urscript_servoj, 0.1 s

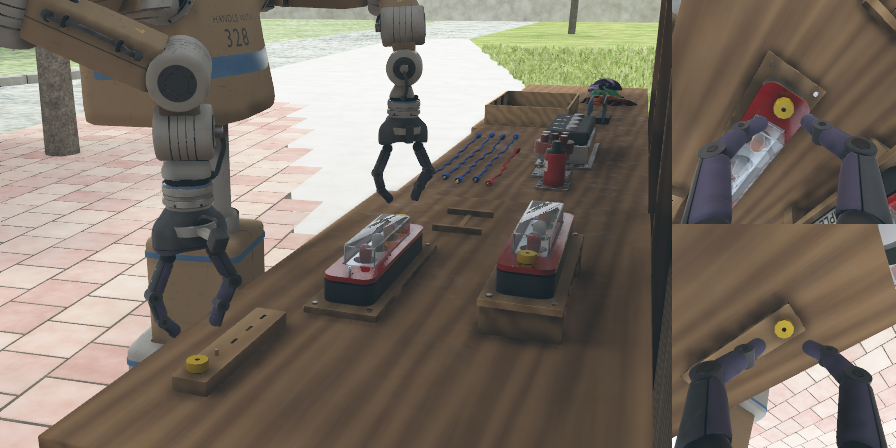R joints 97 97 -123 117 -67 -12 -117, 187 -517 89, 0 0 -100, -71 -71 0, 38, tips 0 -28 146, 0 27 147. L joints 91 -2 -110 81 -71 3 21, 371 59 118, 0 0 -100, 89 46 0, 34, tips 0 26 146, 0 -25 147. Torso joints 640. Base. Camera 546 -1359 476, -20 94 -28, 98 21 0
servoj([1.6930, 1.6901, -2.1406, 2.0366, -1.1678, -0.2126, -2.0464]) # right
rq_move(177) # right
set_thumb([0.000, -0.028, 0.146]) # right
set_index([0.000, 0.027, 0.147]) # right
servoj([1.5882, -0.0362, -1.9115, 1.4211, -1.2351, 0.0607, 0.3680]) # left
rq_move(186) # left
set_thumb([0.000, 0.026, 0.146]) # left
set_index([0.000, -0.025, 0.147]) # left
set_torso([0.640])
set_base([0.000, 0.000, 0.0000])

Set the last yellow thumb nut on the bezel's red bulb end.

servoj([1.6889, 1.6876, -2.1456, 2.0316, -1.1579, -0.2131, -2.0503]) # right
set_thumb([0.000, -0.027, 0.146]) # right
rq_move(185) # left
set_thumb([0.000, 0.026, 0.145]) # left
